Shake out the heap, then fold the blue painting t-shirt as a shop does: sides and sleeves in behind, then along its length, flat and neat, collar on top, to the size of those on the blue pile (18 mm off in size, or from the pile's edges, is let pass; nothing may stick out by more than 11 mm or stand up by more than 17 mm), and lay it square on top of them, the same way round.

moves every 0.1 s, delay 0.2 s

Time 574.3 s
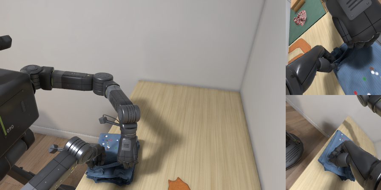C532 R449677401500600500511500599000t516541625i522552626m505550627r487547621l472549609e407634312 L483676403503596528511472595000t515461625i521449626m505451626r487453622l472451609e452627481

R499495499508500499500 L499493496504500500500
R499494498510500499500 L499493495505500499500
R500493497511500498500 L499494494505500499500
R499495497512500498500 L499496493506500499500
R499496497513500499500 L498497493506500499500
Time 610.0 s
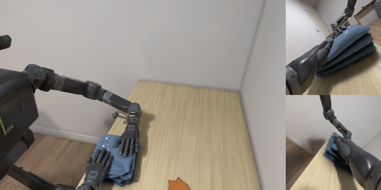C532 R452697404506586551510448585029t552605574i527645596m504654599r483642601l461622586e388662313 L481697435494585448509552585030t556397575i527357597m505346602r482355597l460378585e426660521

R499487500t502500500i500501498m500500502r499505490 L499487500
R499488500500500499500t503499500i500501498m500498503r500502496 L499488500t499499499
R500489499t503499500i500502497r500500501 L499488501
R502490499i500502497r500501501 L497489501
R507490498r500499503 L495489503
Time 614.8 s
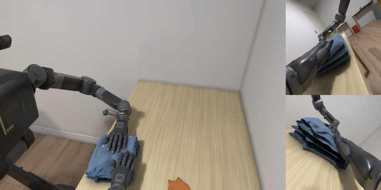C532 R478698401506586552510448585029t555604574i527642598m504654602r482645597l460623585e405661328 L467698441494586449510552585029t555396574i527356596m505347602r482355597l460378585e416659532

R499504499i500502495 L499505499
Ri501502495 Lt501501502i500501501
R500505500i501502494
R500505500t501499501i501503493 L499505499
R500505500 Lt499501502
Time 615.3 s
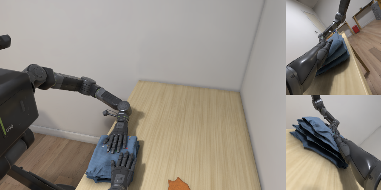C532 R478698401506586551510448585030t556604574i527646594m504654601r482645597l460623585e405661328 L467698441494585448510552585029t557396574i527357596m505347602r482355597l460377585e416659532

R500506500i500499501m500499501 L499506499i500500501l501500500
Rt500499501i499497506
Rr500499501
Ll500500501
Rt500499502i500498502 Li501500500
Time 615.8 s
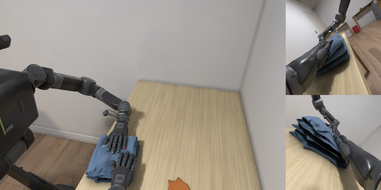C532 R478698401506586551510448585030t556604574i527645594m504653602r482645597l460623585e405661328 L467698441493585448510552585029t555396574i527356596m505347602r482355597l461377585e416659532

Ri500498502
Ri500499502 Lt501502503i500500499
Ri500499502
Li500502501l500500499
Lt500501502
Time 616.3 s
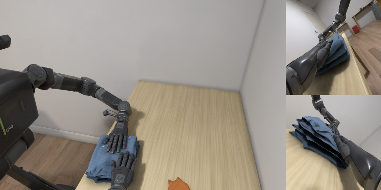C532 R478698401505586551510448585030t556604574i527644596m504653602r482645597l460623585e405661328 L467698440493585448510552585030t556396574i527356596m505347602r482355597l460377585e416659531

R499505499 L500505499l499500500
R499503499 L500503499i500501501
R500499500 L500499499t501502502l500501501
R500495500i500498502 L500495499
R500490500 L499490499t500501501i500500501
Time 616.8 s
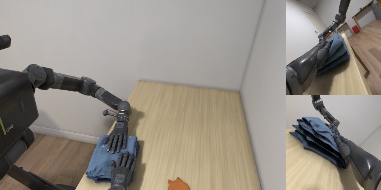C532 R478698401505586551510449585030t555604575i527644597m504653602r482645597l460623585e405661328 L467698441493585448510552585029t556396575i527357597m505347602r482355597l460377585e416659532

R499486499i500499501 L499486500
R499484499 L499484500i500499500
R499484499500500499500t500501499i500501499 L499484500501500499500t499499499
R499484499 L499485500
R499484498499500500500i500501499 L500485501502500499500
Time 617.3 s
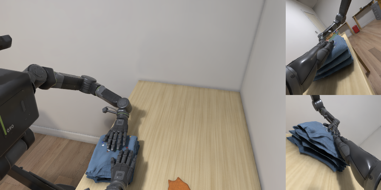C532 R478693401506586551510449585029t556603576i527642598m504653602r482644598l460623585e405660326 L467693441494586449510551585031t556397576i527356597m505347602r482355597l460378585e416657533

R499485497498500500500t501500499 L502485502502500500500t500499499
R500485496497500500500t501500500 L504485504503500500500
R500486494497500500500t499500500 L506485506503499500500
R500485492497500501500t499500500 L508485507503500499500
R499485491t498501500e502488492 L510485509503500499500
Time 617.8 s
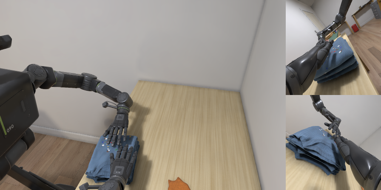C532 R478686399506588548510452587029t557604574i527643597m504653602r482644598l460623585e406656324 L469686442495588452510548587029t556396574i527356597m505347602r482355597l460378585e418654534

R499485490498500500500t500501500 L512485510503500500500t501500500
R499486489497500500500 L513486511503500500500
R500485487497500500500 L514486512t499500500
R500486487497500500500 L515486513502500499500t497499500e508489499
R500488487498500501500t499500500 L514488512503500500500t496499500
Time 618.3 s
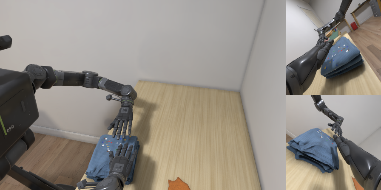C532 R479678394506590543510457589029t556604574i527643597m504653602r482644598l460623585e406650319 L476678448495590457511543589030t557397574i527356597m505347602r482355597l460378585e421649534

R499489489498500501500 L513489511503500500500t499500500
R499492491 L510492508502500500500
R499494494499500500500 L506494506
R499497497 L502497503t501500500
hold
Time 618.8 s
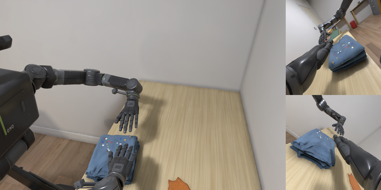C532 R479674389505591541511459591029t555604574i527643597m504653602r482644598l460623585e406647317 L482674453495591460511540591029t555396574i527356597m505347602r482355597l460378585e424645534

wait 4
L499499499
hold
hold
L499498499
hold
hold
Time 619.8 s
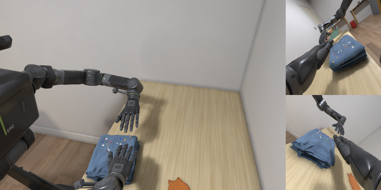C532 R479674389505591540511460591029t555604574i527643597m504653602r482644598l460623585e406646317 L482674454496592460511540591029t555396574i527356597m505347602r482355597l460378585e425645533

R503497500497500500500
R507495502494500500500
R512493504491500501500
R515493505489500501500
R519491505486499501500
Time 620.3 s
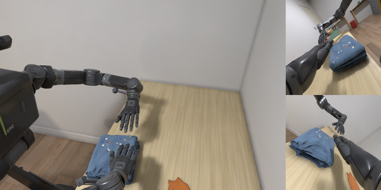C532 R482672389504594534511466593029t555604574i527643597m504653602r482644598l460623585e410643319 L482673453496592460511540591029t555396574i527356597m505347602r482355597l460378585e425645533

R521490506484499502500
R522489507484500502500
R521490507484501501500
R521490506483500501500
R521490506484500502500
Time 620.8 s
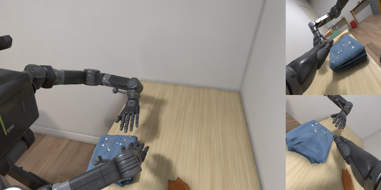C532 R493669391501600508511492599029t555604574i527643597m504653602r482644598l460623585e422631333 L482673454496592460511540591029t555396574i527356597m505347602r482355597l460378585e425645533

R520490506485500502500
R517492505486500501500
R513494503489499500500
R509495502492500500500
R504496501496500500500
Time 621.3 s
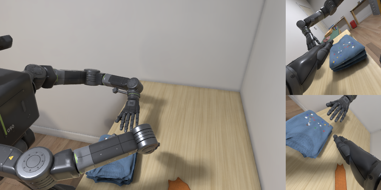C532 R502665393498599484511516598029t555604574i527643597m504653602r482644598l460623585e430621350 L482673454496592460511540591029t555396574i527356597m505347602r482355597l460378585e425645534

hold
L499499499
hold
hold
hold
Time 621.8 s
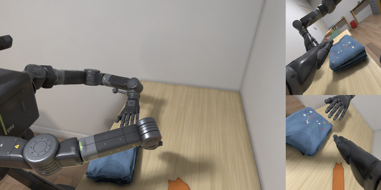C532 R504664393498598479511521597029t555604574i527643597m504653602r482644598l460623585e432617359 L482673453496592460511540591029t555396574i527356597m505347602r482355597l460378585e425645533

hold
Rt511492504i499496505m500498502
Rt523467521i497489512m500487511r501495505l501499502
Rt514438538i496474521m500475517r503485514l503497505
R498499499t479416544i496473519m500467516r504477517l507491511
Rt441416528m500473511r504472516l510485514
Rt451446511i498486507m500480506r502483509l508489510
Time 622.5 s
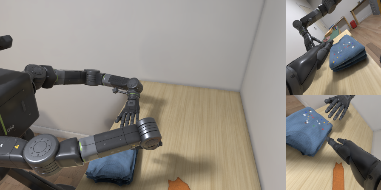C532 R504664394498598479511521597055t576559604i523624615m504633617r484634608l462621588e432617359 L482674454496592460511540591029t555396574i527356597m505347602r482355597l460378585e425645533

Rt466473499i499492504r501487505l504494505
Rt489490498l502495503
Rt494496499
Rt498503501i500498501m500496500r500496500l501496502
R497499500500503500500t499510502i500494501m500491500r500491500l501494504
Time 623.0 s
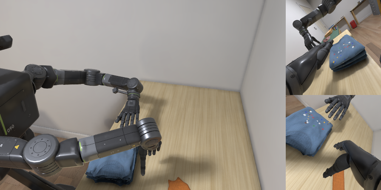C532 R504664393498598479511521597096t517489623i521605624m504607625r487608621l471607601e432617359 L482674454496592460511540591029t555396574i527356597m505347602r482355597l460378585e425645533

R497500500500507500500t500513501i500488501m500488500r500488500l500492505
R496501500500511501500t500512500i500488500m500489500r500488500
R495500500500513501500t500509499i500491499m500488499r500488500l500494503e498500485
R494500501499516501500t500510500i500491500m500488500r500488500l501492503
R494500500499518501500t500513500i500489500m500488500r500488500l501489502
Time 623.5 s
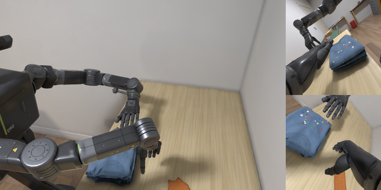C532 R503665394496598479519521596077t515501625i521592626m504595625r488594621l472596606e431618355 L482674454496592460511540591029t555396574i527356597m505347602r482355597l460378585e425645533

R494502501500519501500t500512500i500488500m500488500r500488500l500488501
R494502501500519501500t500510500i500490500m500490500r500495500l500489500
R494501501499519502500t500506499i500496499m500498499r500495500l500493500
R494501500499518502500t500498500i500498500m500499500r500498500l500499500
R494501501500518501500t500499500r500497500l500498500
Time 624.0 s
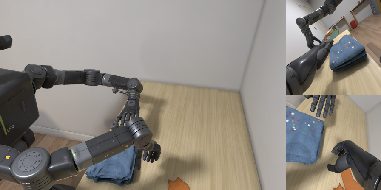C532 R500666395486597481549523584040t515519624i521574626m504574625r488576622l473578609e429618345 L482674454496592460511540591029t555396574i527356597m505347602r482355597l460378585e425645533

R494501500500519501500t501513498i500492499m500495500e498496491
R494501500499519501500t500502500i500499500m500499500l500499500
R494501500499519502500t500507499i500496500m500498500l500499500
R493502501499519502500t499495501i500503501m499500501
R494501501499518501500m499500500
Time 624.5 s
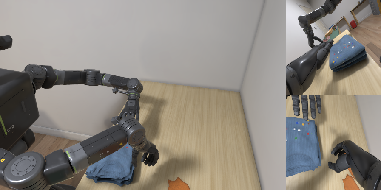C532 R498667395479597485571526565030t516526623i521569625m505572625r488573622l473576609e427617341 L482674454495592460511540591029t555396574i527356597m505347602r482355597l460378585e425645533

R494501501499518501500
R494501500500519501500
R493501500500519502500
R493502500499519502500e500494501
R494502501499518502500
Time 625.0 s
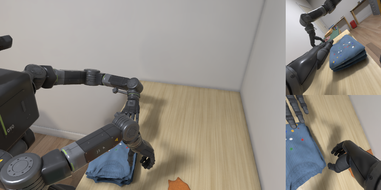C532 R495668396473596491588529538036t515522624i521572626m504573625r488573622l473575609e427616339 L482674454496592460511540591029t555396574i527356597m505347602r482355597l460378585e425645533

R494501501499519501500
R494501500499519501500
R493501500499519501500
R493502500499518502500
R493502500499518502500
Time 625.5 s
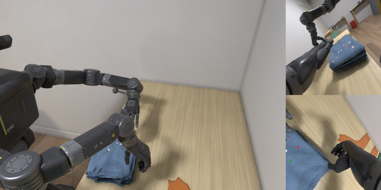C532 R492670397468595500595532507036t515522624i521572626m504573625r488573622l473575609e427614339 L482674454495592460511540591029t555396574i527356597m505347602r482355597l460378585e425645533

R494501501500517501500
R495501501500515501500e502495505
R495500500500512501500e502496504
R496499499499509501500
hold
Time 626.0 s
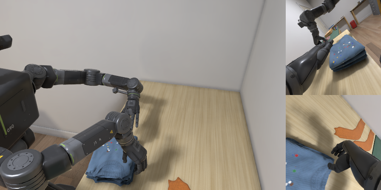C532 R489671398467594509591534476036t515522624i521572626m504573625r488573622l473575609e427612341 L482674454495592460511540591029t555396574i527356597m505347602r482355597l460378585e425645533

hold
R499499499500500500500
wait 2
R499500500
R499502500
R499504500
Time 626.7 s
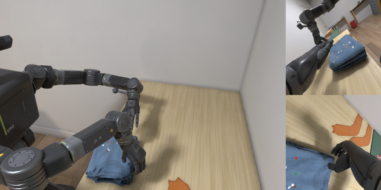C532 R489671398467594510589534470036t515522624i521572626m504573625r488573622l473575609e427612341 L482674454496592460511540591029t555396574i527356597m505347602r482355597l460378585e425645533

R498505499
R498506499
R498506499
R499505499
R499505500
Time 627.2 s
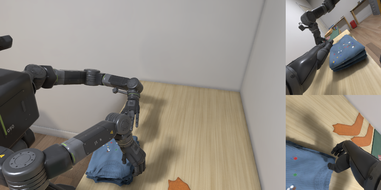C532 R488674398467594510589534470036t515522624i521572626m504573625r488573622l473575609e427614341 L482674454496592460511540591029t555396574i527356597m505347602r482355597l460378585e425645533

R499505500
R499505500
R499505499
R498505499
R498505499501500500500
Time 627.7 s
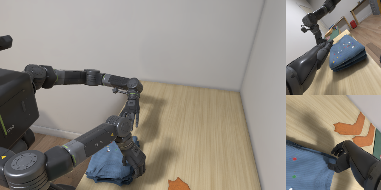C532 R489677398467594510589534470036t515522624i521572626m504573625r488573622l473575609e428615342 L482674454496592460511540591029t555396574i527356597m505347602r482355597l460378585e425645533

R499505499
R499505499
R499504499
R499502500
hold
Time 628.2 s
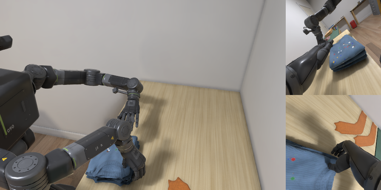C532 R488680398467594511589535470036t515522624i521572626m504573625r488573622l473575609e427617341 L482674454496592460511540591029t555396574i527356597m505347602r482355597l460378585e425645533

hold
R499499499
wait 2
Rt500502500i500497500m500499500r500498500l500499500
Rt500505500i500494500m500493500r500493500l500494500
Rt500505500i500493500m500490500r500493500l500490500
Rt500505500i500493500m500495500l500496500
Rt500505500m500496500r500495500l500495500
